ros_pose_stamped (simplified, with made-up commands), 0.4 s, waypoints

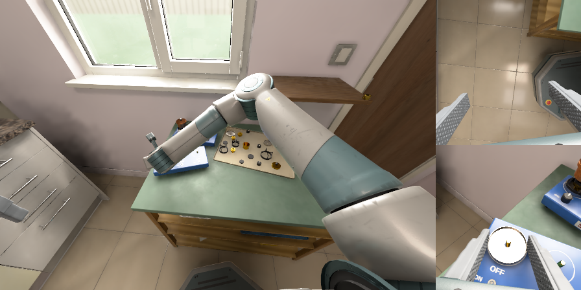R 644 171 833, 71 24 -67, 32 -95 0, 61. L 331 466 1025, 0 0 -100, 0 -100 0, 128. Base. Head -10 43. Camera 135 -11 1355, 72 -12 -69, -17 -99 0
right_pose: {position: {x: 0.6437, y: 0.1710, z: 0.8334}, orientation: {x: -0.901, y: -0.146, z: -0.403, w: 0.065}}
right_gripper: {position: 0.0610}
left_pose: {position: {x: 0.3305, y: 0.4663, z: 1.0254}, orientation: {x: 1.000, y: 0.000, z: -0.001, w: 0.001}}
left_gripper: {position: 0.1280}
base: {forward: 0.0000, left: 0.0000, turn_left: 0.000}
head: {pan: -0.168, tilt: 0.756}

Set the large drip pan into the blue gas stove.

right_pose: {position: {x: 0.6436, y: 0.1709, z: 0.8305}, orientation: {x: -0.902, y: -0.147, z: -0.400, w: 0.063}}
right_gripper: {position: 0.0760}
left_pose: {position: {x: 0.3314, y: 0.4666, z: 1.0250}, orientation: {x: 1.000, y: 0.000, z: -0.001, w: 0.000}}
base: {forward: -0.0003, left: -0.0004, turn_left: 0.000}
head: {pan: -0.164, tilt: 0.756}
